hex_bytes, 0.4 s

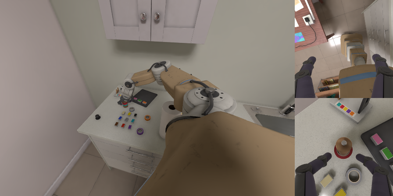R -175 554 635, -24 85 47, 89 0 46, 56, tips 0 -37 146, 0 36 147. L -333 154 -92, 0 100 0, 49 0 87, 126, tips 0 75 146, 0 -74 147. Base. Head -61 38. Camera 609, 0 62 78, 100 0 0

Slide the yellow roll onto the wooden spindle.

64BB626577097829B18A88008008008008008007FC8017FF800800800000800800800800800800800800800800800
